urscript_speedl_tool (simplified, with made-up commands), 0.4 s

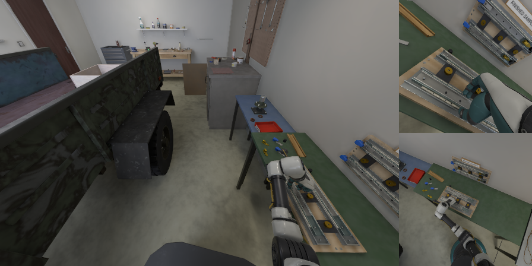R 487 648 351, 0 100 3, 100 0 -3, 29, tips 10 23 123, 17 68 125, 3 66 124, -10 42 57, -22 41 51. Base. Camera 698, 0 64 77, 100 0 0

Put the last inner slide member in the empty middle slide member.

speedl(in_tool([0.002, 0.001, -0.014, 0.00, 0.00, 0.00]), a=5)
rq_move(166)
set_thumb([0.005, 0.006, 0.001])
set_index([0.010, -0.001, 0.000])
set_middle([0.006, -0.003, 0.000])
set_ring([0.000, -0.001, 0.009])
set_little([-0.001, -0.003, 0.014])
set_base([0.000, 0.000, 0.000])
